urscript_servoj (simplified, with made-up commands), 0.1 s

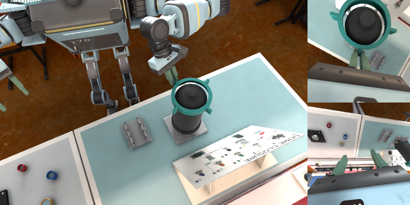R joints 129 47 -57 107 -83 104 -152, 495 -207 359, 34 25 -91, -58 81 0, 70. L joints 151 60 -96 123 -92 102 -88, 470 321 275, 37 25 -90, 55 -83 -1, 9. Torso joints 372. Base. Camera 901 208 951, -47 3 -88, 16 99 -5
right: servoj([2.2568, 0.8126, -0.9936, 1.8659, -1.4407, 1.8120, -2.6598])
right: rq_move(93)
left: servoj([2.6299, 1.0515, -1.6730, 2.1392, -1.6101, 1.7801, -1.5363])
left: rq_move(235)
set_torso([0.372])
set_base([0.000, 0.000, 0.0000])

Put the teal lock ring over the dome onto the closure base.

left: servoj([2.6062, 1.0676, -1.7128, 2.1783, -1.6529, 1.7391, -1.5088])
left: rq_move(255)
